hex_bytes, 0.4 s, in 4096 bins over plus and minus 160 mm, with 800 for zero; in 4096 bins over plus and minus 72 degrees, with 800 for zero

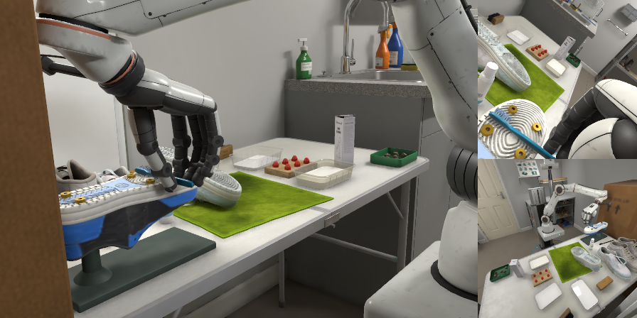R -106 207 724, 9 99 13, 61 -16 78, 5, tips 22 51 177, 30 77 178, 6 77 177, -18 74 173, -39 75 155. Base. Camera 1072, -1 24 97, 100 3 0

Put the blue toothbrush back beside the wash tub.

800800800800800800D707FF7A280180087280080087F7FF8008A78038018737FF800800800
